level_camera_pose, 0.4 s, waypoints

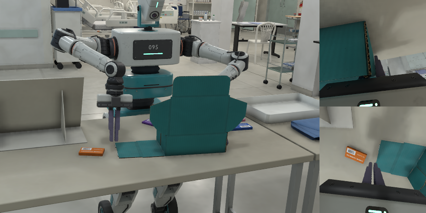R -158 547 1358, 0 98 -21, 97 5 24, 7. L 268 575 1415, 17 62 -76, 98 -1 21, 14. Base. Camera 607, 1 29 96, 100 -3 0
R461637589500598479597505524007 L567644604517562424598499521014 B500500500

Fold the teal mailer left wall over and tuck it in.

R460643590500598479597505524009 L568651605518559421598499522007 B499500500
